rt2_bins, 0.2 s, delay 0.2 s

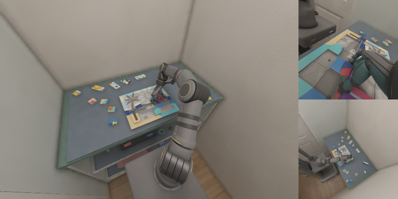R 420 -132 28, -37 -15 -92, -3 99 -15, 30, tips 12 10 91, 13 69 91, 5 36 57. Base. Camera 12 125 583, 61 -28 -74, -41 -91 0

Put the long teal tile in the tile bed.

0 135 130 142 129 122 124 161 128 128 128 128 128 128 128 128 128 128 128 128
